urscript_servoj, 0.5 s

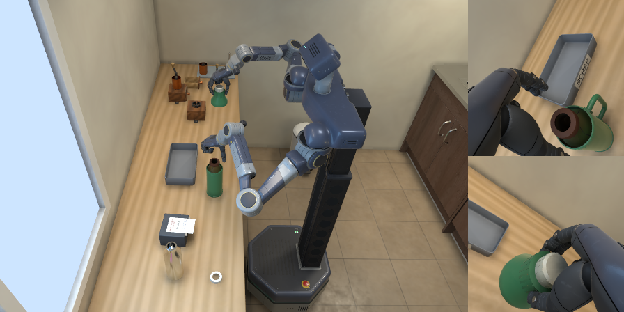R joints 89 102 -72 112 88 -70 33, 439 -350 363, 0 0 -100, 100 -8 0, 50, tips 16 15 124, 24 79 125, 6 80 125, -10 43 56, -22 42 51. L joints 28 66 -72 109 51 -82 31, 453 0 253, 0 0 -100, -77 63 0, 93, tips 15 7 124, 23 -100 126, 6 -101 126, -10 -40 66, -22 -39 60. Torso joints 683. Base. Camera 416 1204 1346, -3 -74 -67, -100 1 3
servoj([1.5478, 1.7720, -1.2640, 1.9574, 1.5317, -1.2207, 0.5839]) # right
rq_move(123) # right
set_thumb([0.016, 0.015, 0.124]) # right
set_index([0.024, 0.079, 0.125]) # right
set_middle([0.006, 0.080, 0.125]) # right
set_ring([-0.010, 0.043, 0.056]) # right
set_little([-0.022, 0.042, 0.051]) # right
servoj([0.4816, 1.1528, -1.2591, 1.8963, 0.8961, -1.4232, 0.5460]) # left
rq_move(9) # left
set_thumb([0.015, 0.007, 0.124]) # left
set_index([0.023, -0.100, 0.126]) # left
set_middle([0.006, -0.101, 0.126]) # left
set_ring([-0.010, -0.040, 0.066]) # left
set_little([-0.022, -0.039, 0.060]) # left
set_torso([0.683])
set_base([0.000, 0.000, 0.0000])

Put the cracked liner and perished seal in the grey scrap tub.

rq_move(161) # right
set_thumb([0.019, 0.057, 0.110]) # right
set_index([0.022, 0.058, 0.121]) # right
set_middle([0.006, 0.059, 0.119]) # right
servoj([0.4891, 1.1249, -1.2851, 1.8943, 0.8659, -1.4018, 0.5416]) # left
rq_move(109) # left
set_thumb([0.015, -0.013, 0.125]) # left
set_index([0.023, -0.084, 0.126]) # left
set_middle([0.006, -0.085, 0.125]) # left
set_ring([-0.010, -0.040, 0.065]) # left
set_little([-0.021, -0.039, 0.059]) # left
set_base([0.000, 0.000, 0.0001])
